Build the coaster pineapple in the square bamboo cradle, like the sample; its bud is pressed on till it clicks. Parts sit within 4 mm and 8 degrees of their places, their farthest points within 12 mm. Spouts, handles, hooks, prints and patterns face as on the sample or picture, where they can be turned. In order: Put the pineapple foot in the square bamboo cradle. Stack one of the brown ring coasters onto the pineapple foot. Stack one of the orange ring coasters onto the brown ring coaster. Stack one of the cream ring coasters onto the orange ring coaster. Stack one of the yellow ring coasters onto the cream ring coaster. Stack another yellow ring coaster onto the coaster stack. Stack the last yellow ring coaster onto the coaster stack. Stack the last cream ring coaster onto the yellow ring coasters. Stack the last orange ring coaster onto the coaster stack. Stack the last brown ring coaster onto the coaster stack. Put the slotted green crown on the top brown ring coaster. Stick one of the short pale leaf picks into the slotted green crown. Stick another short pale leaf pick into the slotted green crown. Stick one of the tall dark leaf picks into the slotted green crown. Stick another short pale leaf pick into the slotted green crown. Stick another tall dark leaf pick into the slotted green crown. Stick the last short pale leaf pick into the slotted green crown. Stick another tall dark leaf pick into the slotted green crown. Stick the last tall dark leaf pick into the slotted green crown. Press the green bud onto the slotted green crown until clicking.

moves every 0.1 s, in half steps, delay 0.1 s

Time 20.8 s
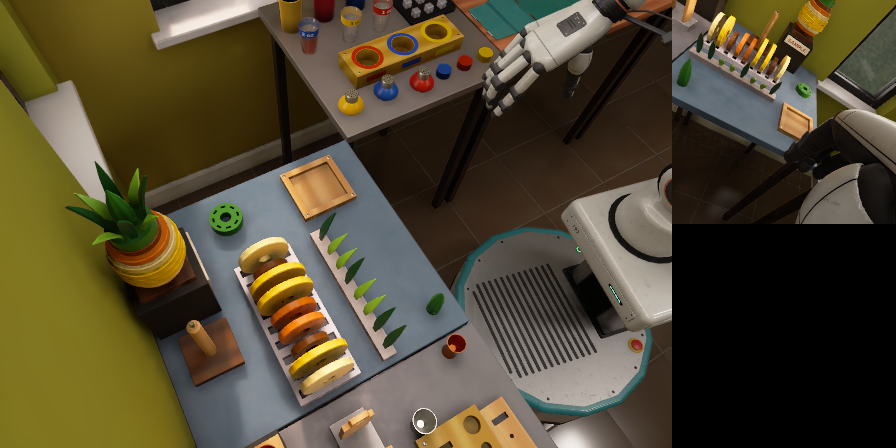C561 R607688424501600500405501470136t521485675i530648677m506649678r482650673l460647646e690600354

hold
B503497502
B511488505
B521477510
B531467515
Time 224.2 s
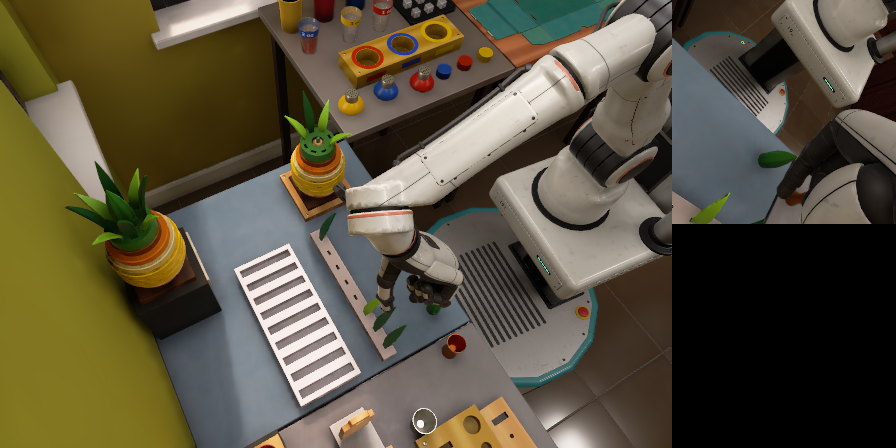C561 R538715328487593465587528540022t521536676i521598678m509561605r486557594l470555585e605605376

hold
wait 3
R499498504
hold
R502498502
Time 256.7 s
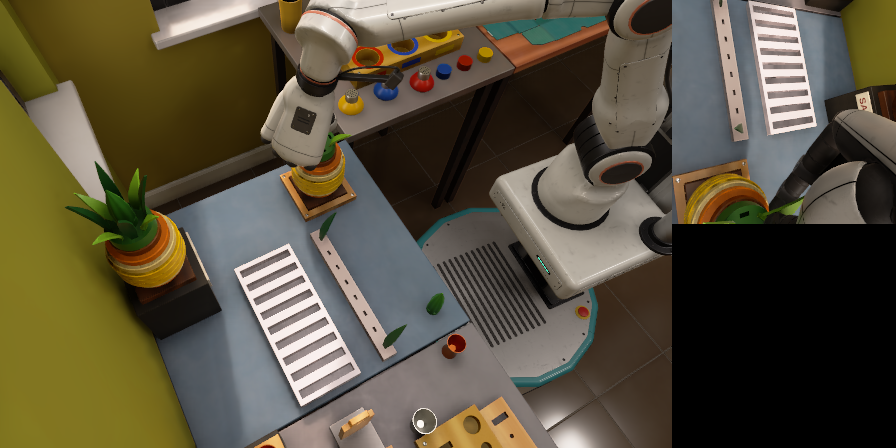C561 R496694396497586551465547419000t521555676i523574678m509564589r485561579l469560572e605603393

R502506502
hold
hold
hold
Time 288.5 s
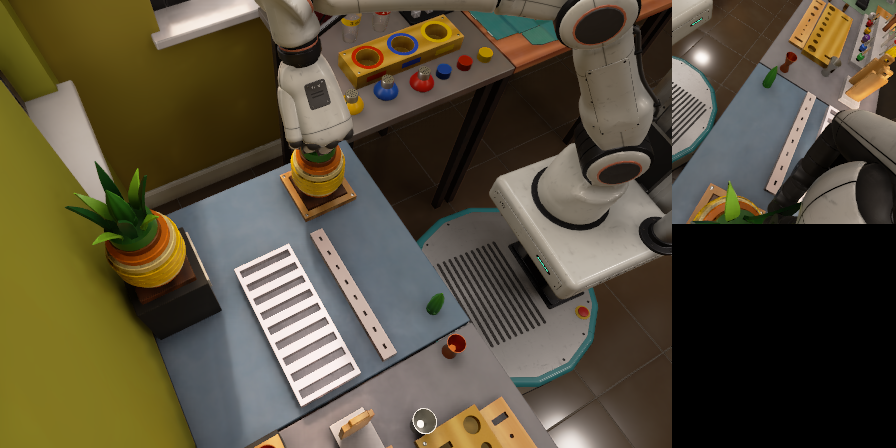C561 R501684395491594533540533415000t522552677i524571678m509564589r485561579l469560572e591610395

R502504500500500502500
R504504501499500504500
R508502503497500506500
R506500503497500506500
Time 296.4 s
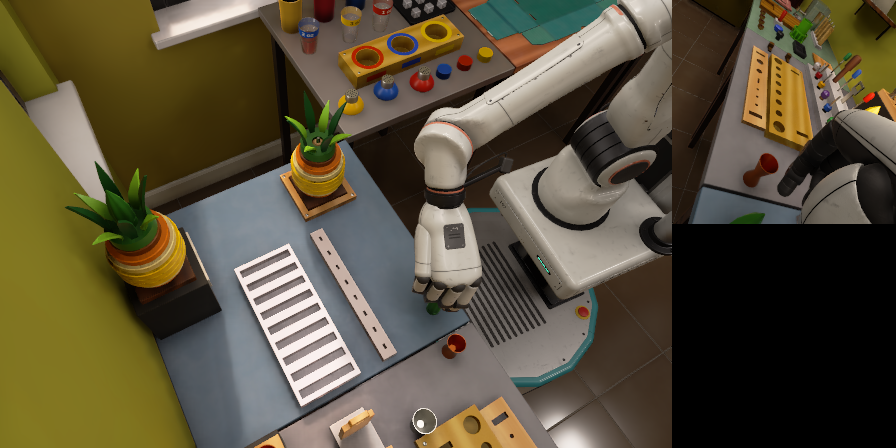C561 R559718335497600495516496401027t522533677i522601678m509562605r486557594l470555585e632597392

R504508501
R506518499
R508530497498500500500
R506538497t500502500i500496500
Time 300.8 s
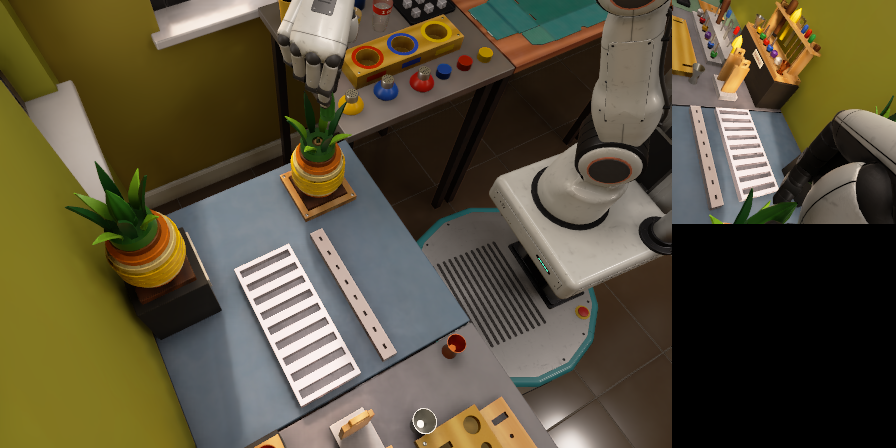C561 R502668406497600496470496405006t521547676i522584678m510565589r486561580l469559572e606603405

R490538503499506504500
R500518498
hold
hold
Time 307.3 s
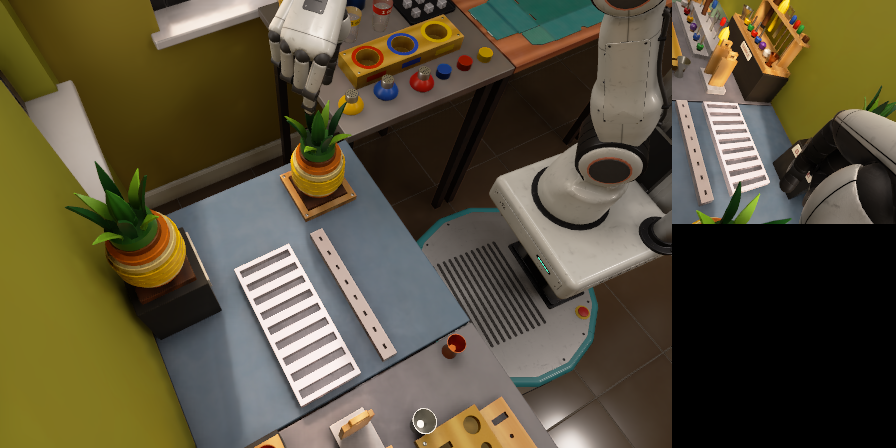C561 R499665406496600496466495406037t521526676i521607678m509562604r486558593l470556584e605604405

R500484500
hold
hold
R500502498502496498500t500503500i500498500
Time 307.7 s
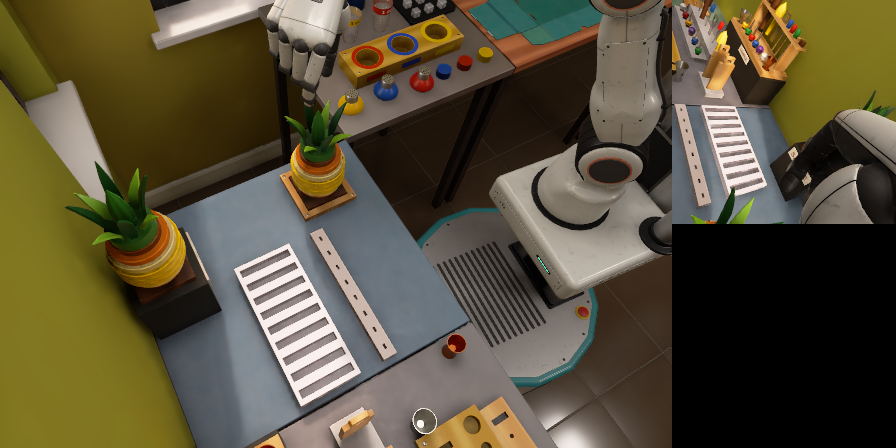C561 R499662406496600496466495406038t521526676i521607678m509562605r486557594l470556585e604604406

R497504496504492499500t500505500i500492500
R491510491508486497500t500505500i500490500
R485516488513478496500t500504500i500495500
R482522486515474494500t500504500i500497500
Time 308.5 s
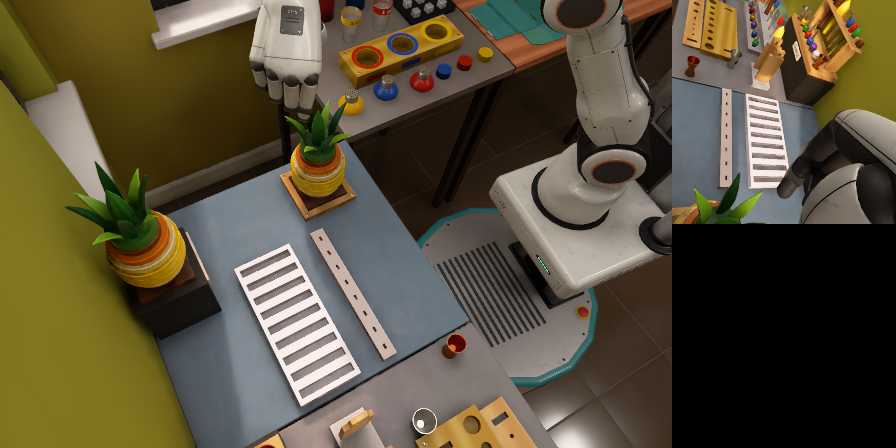C561 R493669402500599514496514401024t521534676i522598678m509562605r486557594l470556585e590611404

R482524484518470500500t501500500i499499500m499500501r500501500l500499500
R486524484518472500500t500499501i499503501r500500501l500500501
R490524487514478502500i499505501
R493530491508486501500
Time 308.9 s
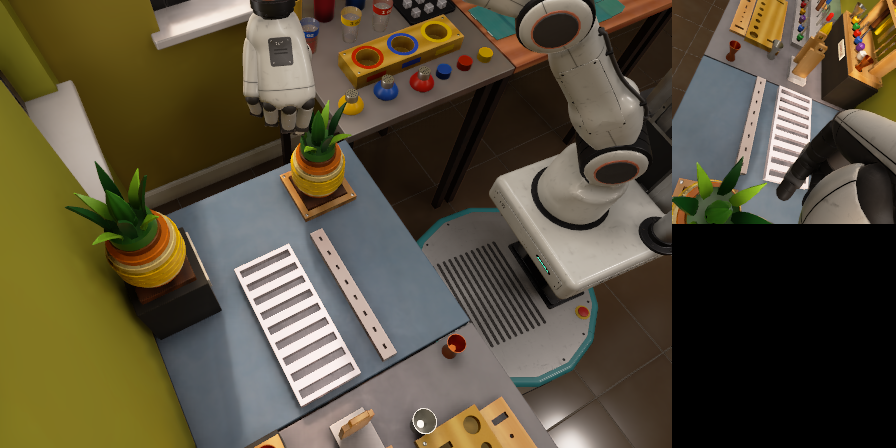C561 R488674400496596526517527405022t522536677i521596678m509562605r486557593l470555584e582617401

R498538498504492501500
R500542500
R502538498
R502532500
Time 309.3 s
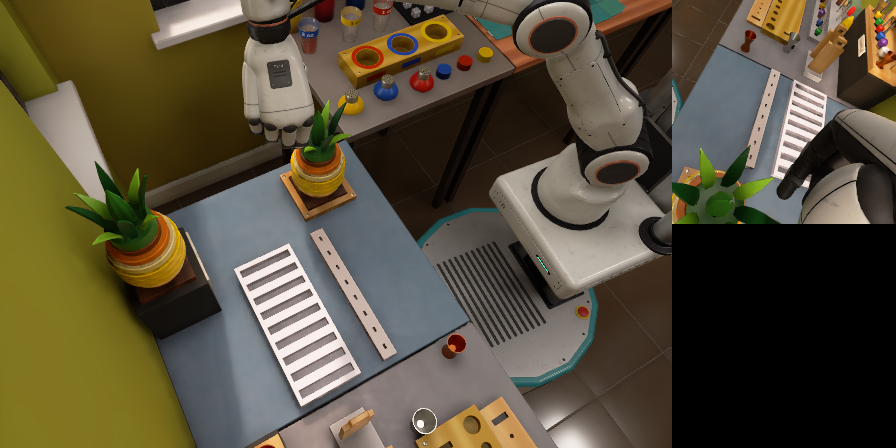C561 R487683399494596529522529407022t522536677i522597678m509562606r486557594l470556585e581618399

R502524500
R504512501
Ri501500500
hold
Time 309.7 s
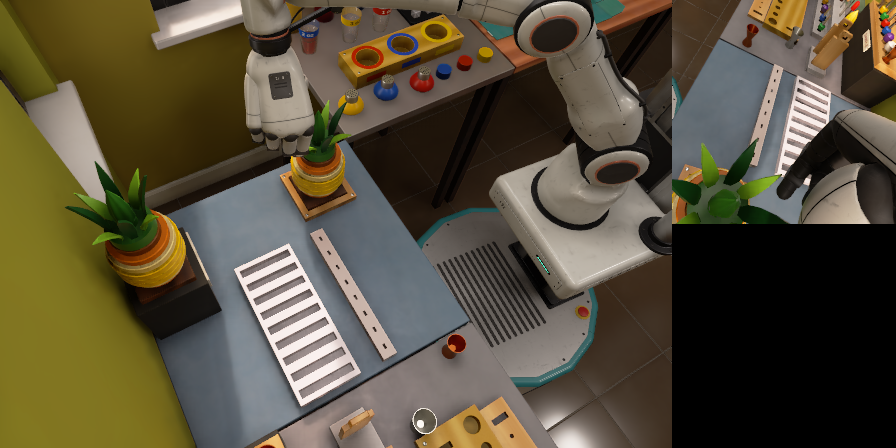C561 R487687399494596529522529407022t522536677i522597678m509562606r486557594l470556585e581617399

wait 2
R502498498500498500500i499500500
R504498497500496500500
R507498495500496500500
R509496495500496500500
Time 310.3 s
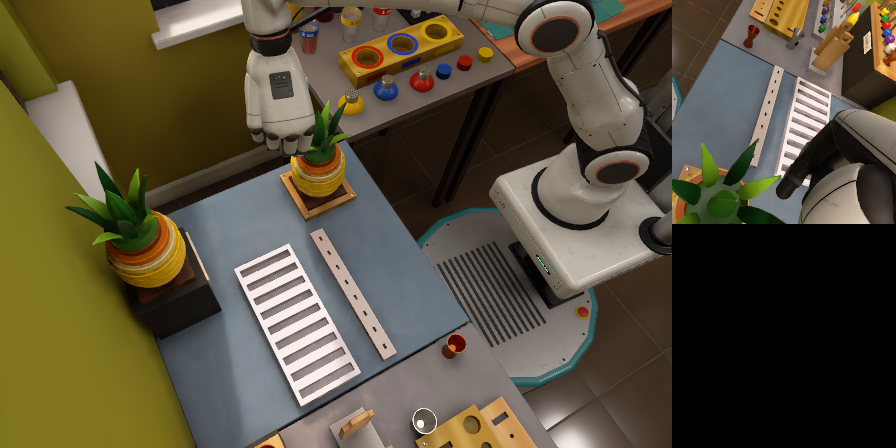C561 R487687399494596528523529407022t522536677i522597678m508562606r486557594l470556585e581617399

hold
R506496497500496500500
R507498495498496500500
R507496495
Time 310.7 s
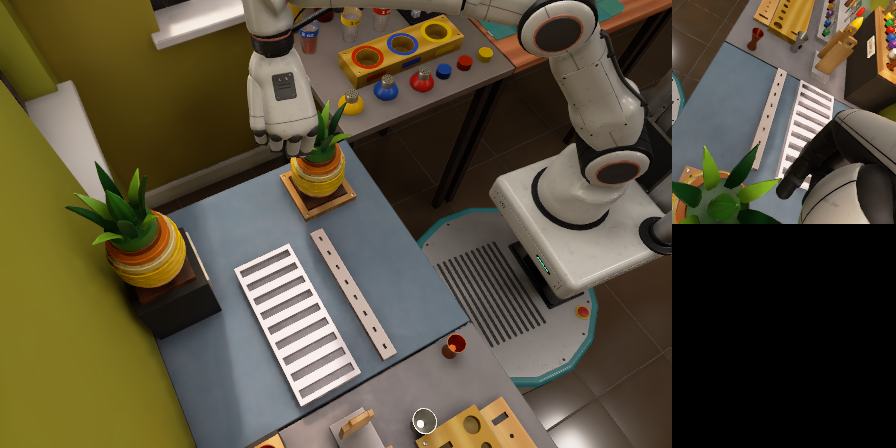C561 R489687398493596528526529408022t522536677i522597678m508562606r486557594l470556585e582617398

R504496499500498500500
hold
hold
R500496502500502500500
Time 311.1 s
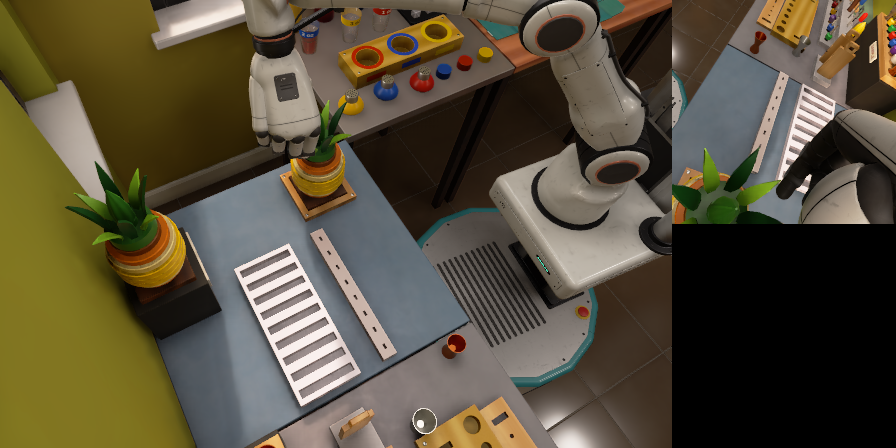C561 R489687397493596528527529408022t522536677i522597678m508562606r486557594l470556585e582616398

R497488506500504500500
R497474506500504502500
R500458502
R502438500
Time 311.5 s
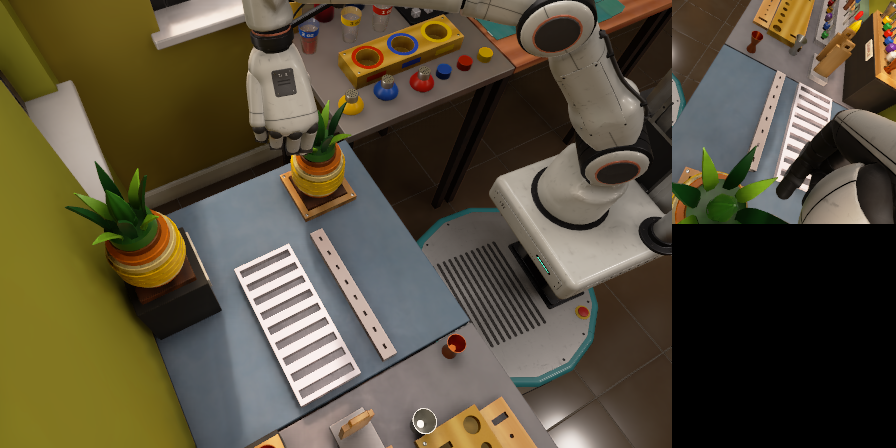C561 R488684398493596528525529408022t522536677i522597678m508562606r486557594l470556585e582617399

R502424500t500498500i500502500
R502422500t500493500i500508500
R502426500502502498500t500491500i500510500
R502446500i499507500
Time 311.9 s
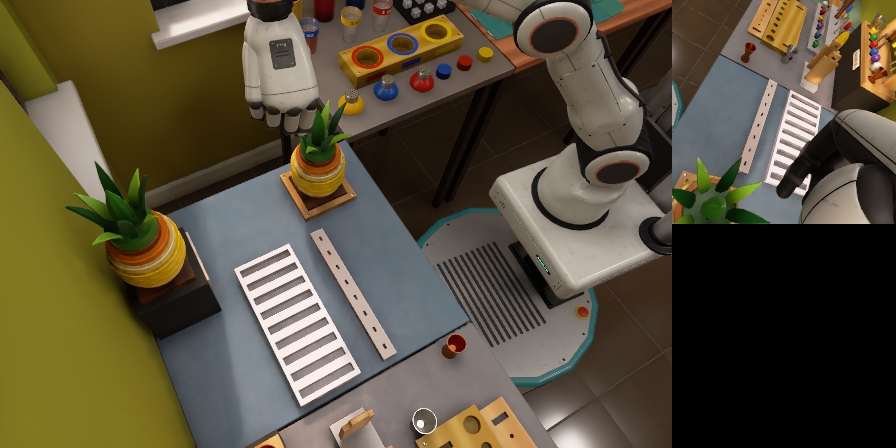C561 R488669398492596527525529407027t521533677i522600678m508562606r486557594l470556585e580618399

R502466498i499503500
R502484498
hold
hold
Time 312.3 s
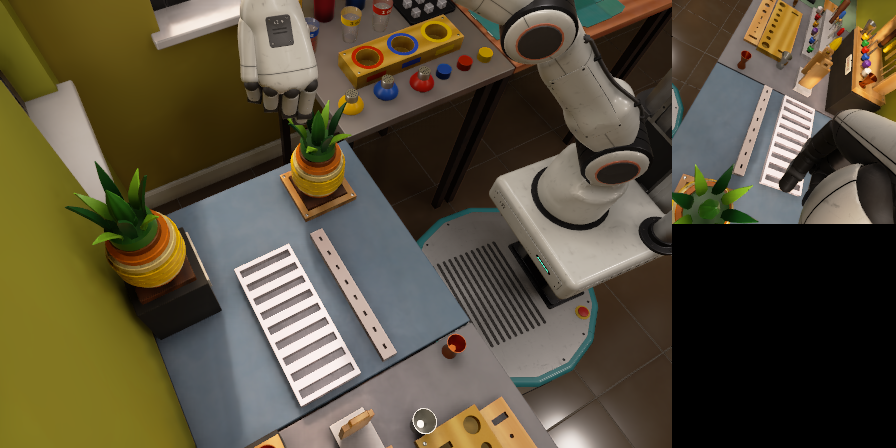C561 R488661398493596528524529407036t521527677i522607678m508562606r486557594l470556585e577621399

hold
hold
hold
hold
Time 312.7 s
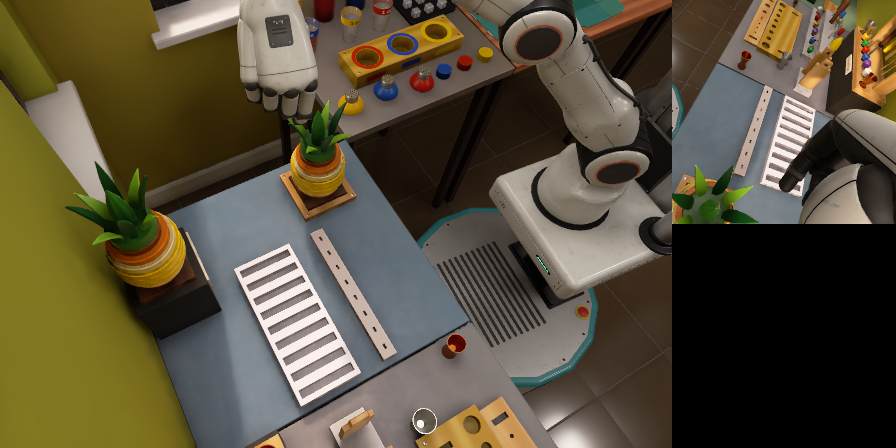C561 R488661398493596528524529408037t521526677i522607678m508562606r486557594l470556585e577621399

hold
hold
hold
hold
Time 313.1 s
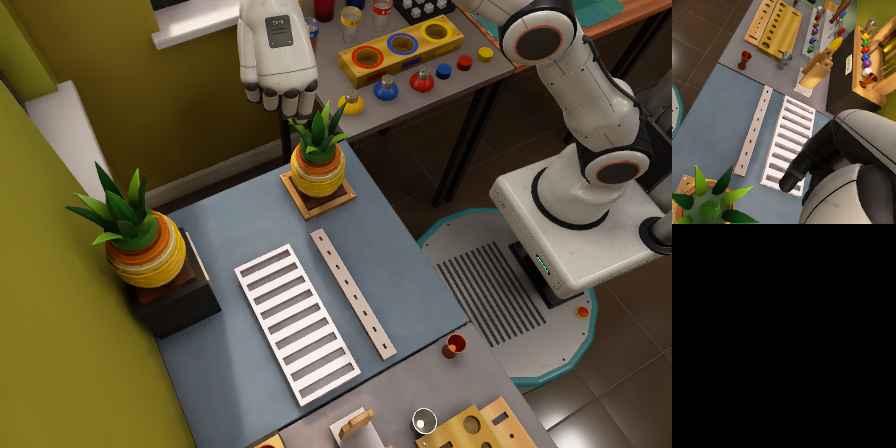C561 R488661398493596528524529408037t521526677i522607678m508562606r486557594l470556585e577621399

done
